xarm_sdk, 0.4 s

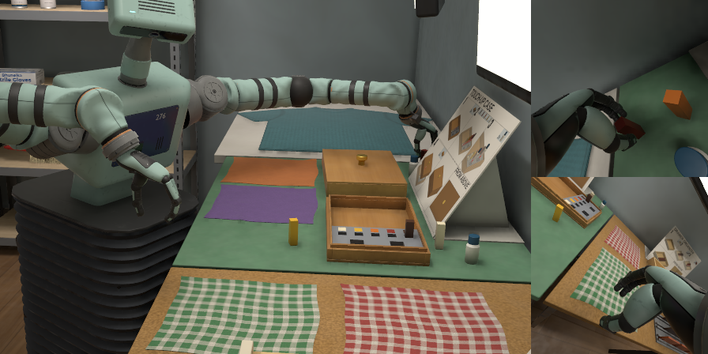R 485 -299 143, 0 0 -100, 96 30 0, 44, tips 13 11 104, 20 67 105, 5 68 105. L 558 705 46, 0 0 -100, -44 -90 0, 28, tips 13 -19 104, 20 -60 105, 5 -60 105. Base. Camera 1278 -1058 553, -56 77 -30, 80 59 1
right.set_servo_cartesian([485.2, -299.3, 142.6, 180.0, 0.0, 107.2])
right.set_gripper_position(461)
right.move_thumb(12.7, 11.3, 104.2)
right.move_index(19.8, 67.2, 105.1)
right.move_middle(5.2, 67.9, 105.0)
left.set_servo_cartesian([557.7, 704.7, 45.5, -179.9, -0.1, -25.9])
left.set_gripper_position(300)
left.move_thumb(12.8, -18.7, 104.1)
left.move_index(20.0, -59.8, 105.2)
left.move_middle(5.2, -59.6, 105.2)
base.move(0.0, 0.0, 0.0)

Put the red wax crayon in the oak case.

right.set_servo_cartesian([485.0, -299.3, 142.7, 179.9, 0.0, 107.2])
right.set_gripper_position(464)
right.move_thumb(12.8, 11.0, 104.2)
right.move_index(19.8, 67.4, 105.1)
right.move_middle(5.2, 67.6, 105.4)
left.set_gripper_position(160)
left.move_thumb(12.9, -23.9, 104.1)
left.move_index(20.1, -51.3, 105.2)
left.move_middle(5.2, -51.1, 105.2)
base.move(-0.1, 0.1, 0.0)
